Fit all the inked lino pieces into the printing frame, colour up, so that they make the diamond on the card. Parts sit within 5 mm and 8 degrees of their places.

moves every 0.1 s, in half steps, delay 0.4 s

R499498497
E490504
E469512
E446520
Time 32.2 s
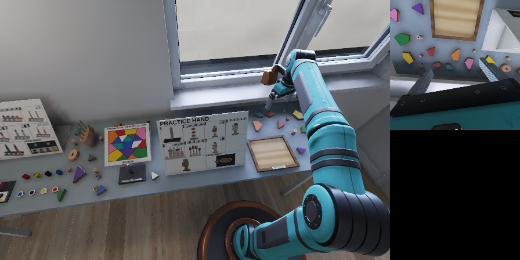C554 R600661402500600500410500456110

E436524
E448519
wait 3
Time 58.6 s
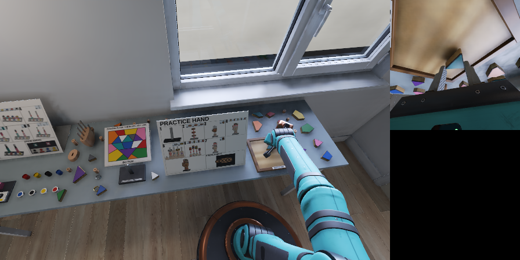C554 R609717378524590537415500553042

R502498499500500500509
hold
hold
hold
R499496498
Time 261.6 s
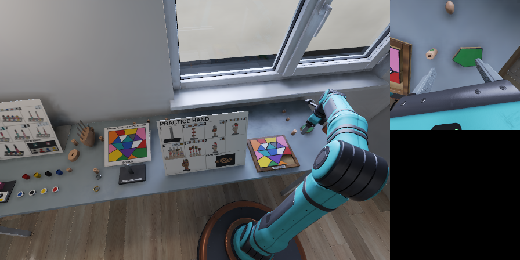C554 R663711404500600500577500564094

hold
R499498497
hold
hold
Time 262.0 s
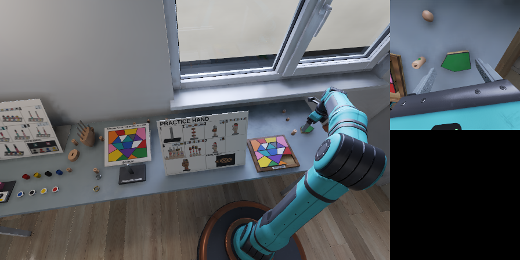C554 R668713408500600499583501556094

hold
R498496496
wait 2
R499510497
R499522497501502498500
R501530496
R499526497
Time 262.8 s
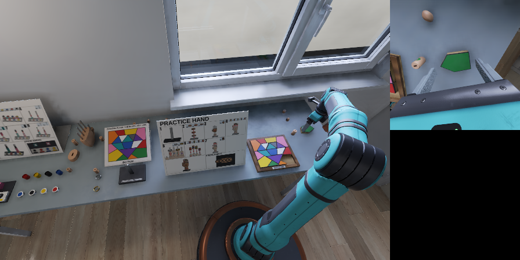C554 R668713408500600500582500557094

R499518497
hold
R499502497
hold
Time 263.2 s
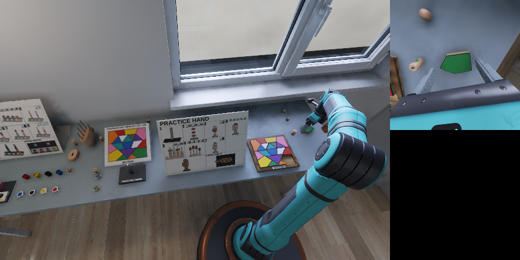C554 R668717408500600500583500556094

R499498497500500500482
hold
hold
hold
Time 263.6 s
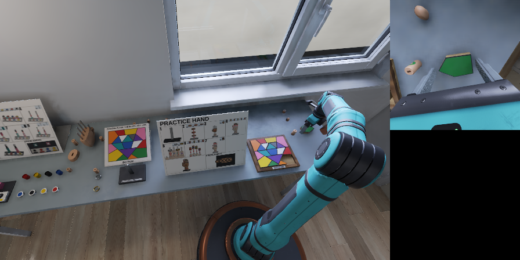C554 R668719408500600500583500556094

R498492499
R498482499
R499466497
R499450497
R499450497
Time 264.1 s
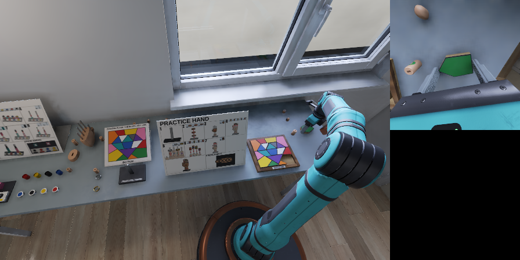C554 R668719408500600500583500556079

R499466497
hold
hold
hold
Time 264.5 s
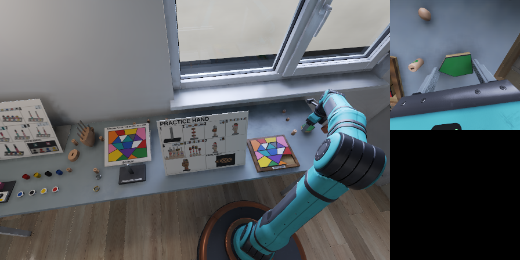C554 R668714408500600500583500556079

R483486479500506500500
R466478458500510500500
R441468430500518500500
R424468411500522500500
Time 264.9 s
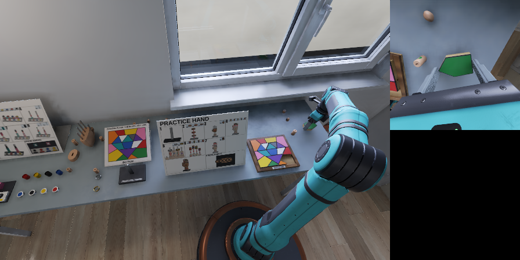C554 R668711408500600500583500556079

R410478394500528500500
R402486384500530500500
R398494377500530500500
R397498377499530502500
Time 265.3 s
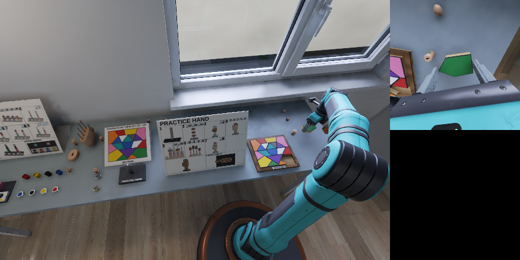C554 R660708399500600500587500549079

R399504381499528502500
R403510388499528502500
R416518402500522500500
R432522419500518500500
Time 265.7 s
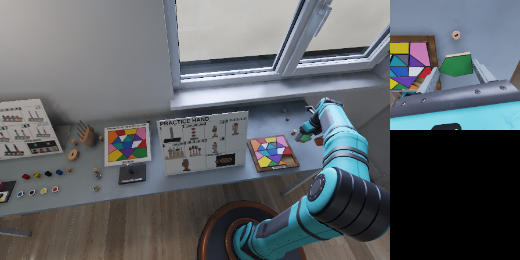C554 R646706381501600500594499535079

R451522440500512502500
R467518459500510502500
R482510477
hold
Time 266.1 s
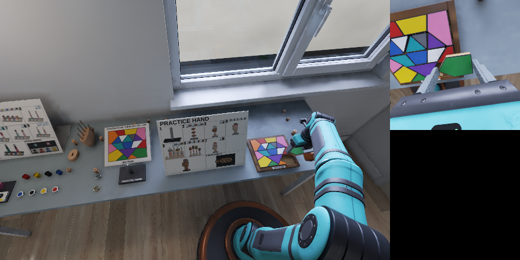C554 R630709363501600500598499520079

hold
hold
hold
hold
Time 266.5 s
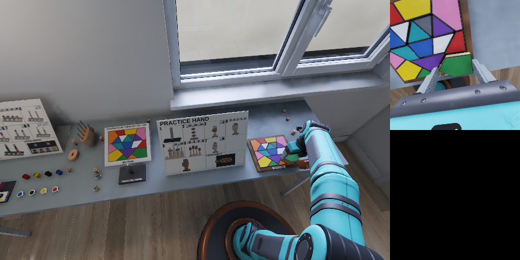C554 R624712357500600500599500514079

R498502498
R498506498
R498512498
R500512498
R496512499
R494508499
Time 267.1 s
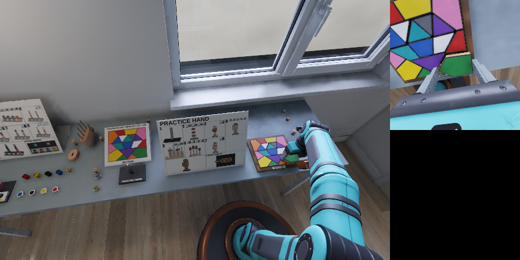C554 R624712357500600500599500514079

R494508499
R496508499
R498508498
R500506498
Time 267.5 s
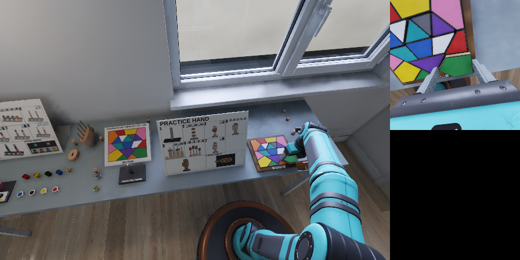C554 R624714357500600500599500514079

hold
R500500498
hold
hold
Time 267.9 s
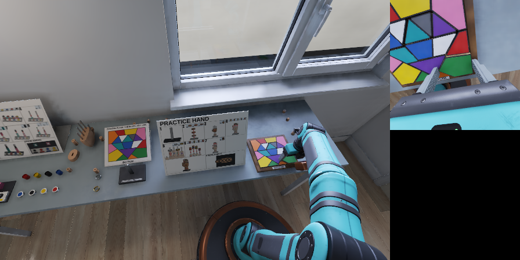C554 R623716357500600500599500514079

R500498498500502500509
hold
hold
hold
R498492498
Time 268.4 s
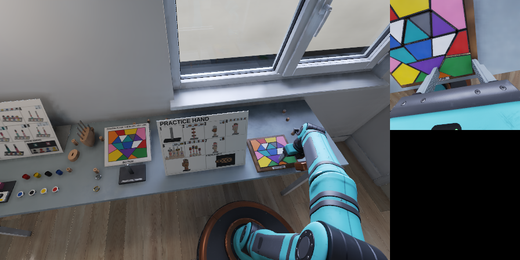C554 R623717357500600500599500514088

R498484498
R498480498
hold
hold
hold
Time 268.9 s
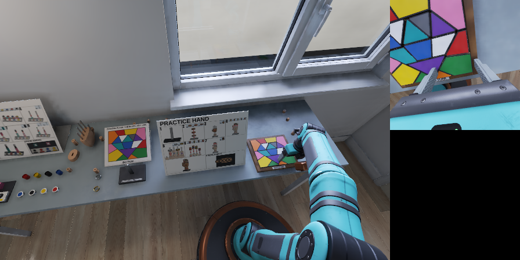C554 R623717357500600500599500514088

hold
hold
R486472500
R471444502
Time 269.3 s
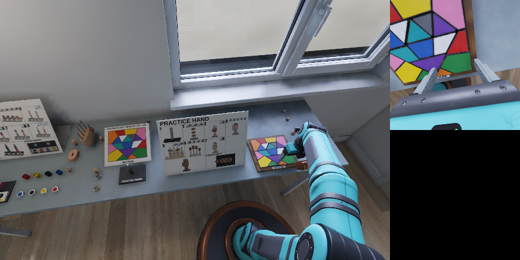C554 R623714357500600500599500514088

R451404505
R438384508
R438382508
R445396507
R459422505
R471444504
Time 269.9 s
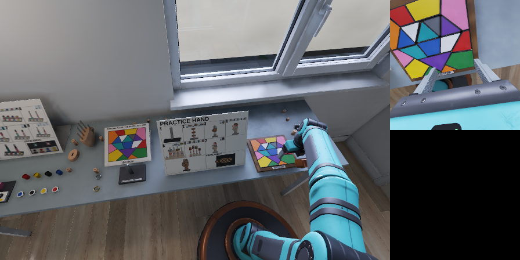C554 R618705358500600500599500513088

R484470502
hold
R498496498
hold
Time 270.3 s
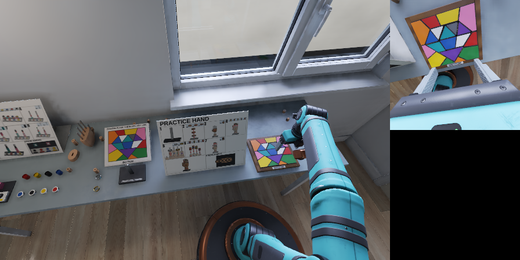C554 R609688359500600500599500513088

hold
hold
hold
hold
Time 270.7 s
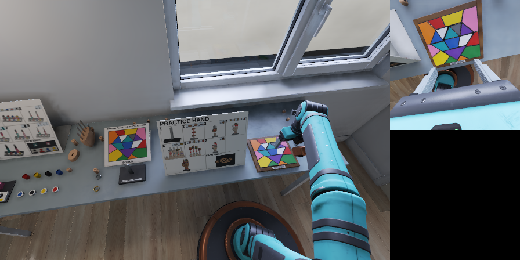C554 R608685359500600500599500514088

hold
hold
hold
hold
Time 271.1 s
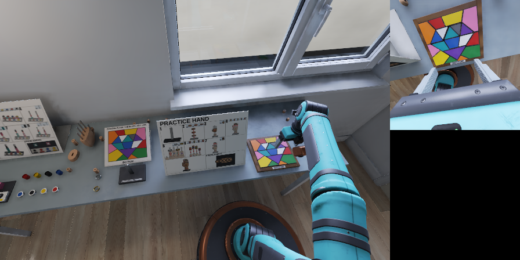C554 R608685359500600500599500514088

hold
hold
hold
hold
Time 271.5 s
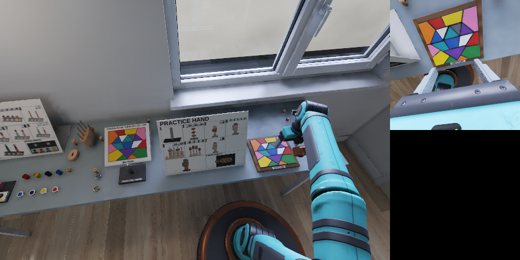C554 R608685359500600500599500514088

done
